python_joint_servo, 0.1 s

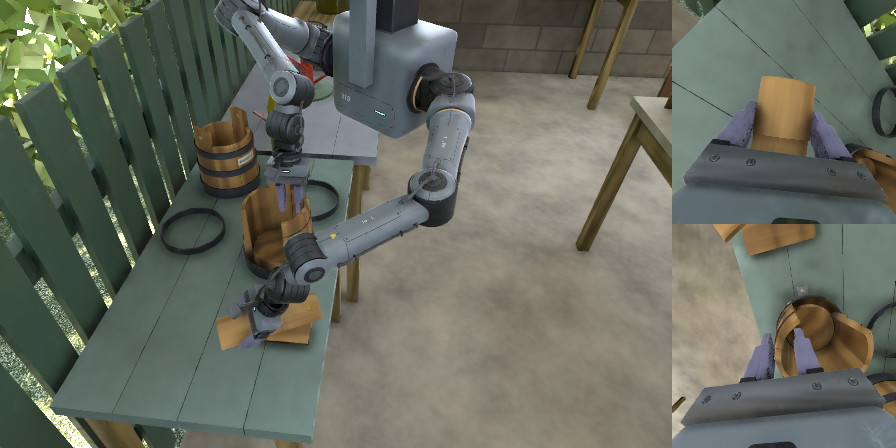R joints 123 -3 -113 94 -58 25 -28, 446 92 242, 9 9 -99, 62 -79 -2, 30. L joints 79 35 -87 58 -52 14 -86, 701 213 104, 33 -48 -81, -41 -85 33, 74. Torso joints 487. Base. Camera 988 820 970, -52 -54 -66, -72 70 -1
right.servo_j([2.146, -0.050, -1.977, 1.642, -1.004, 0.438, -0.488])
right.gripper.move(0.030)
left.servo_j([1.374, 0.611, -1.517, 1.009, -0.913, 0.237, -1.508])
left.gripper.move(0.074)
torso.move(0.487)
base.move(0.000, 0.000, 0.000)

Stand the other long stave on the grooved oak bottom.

right.servo_j([2.174, -0.039, -1.988, 1.671, -0.969, 0.429, -0.623])
left.servo_j([1.357, 0.644, -1.468, 1.073, -0.944, 0.209, -1.385])
left.gripper.move(0.065)
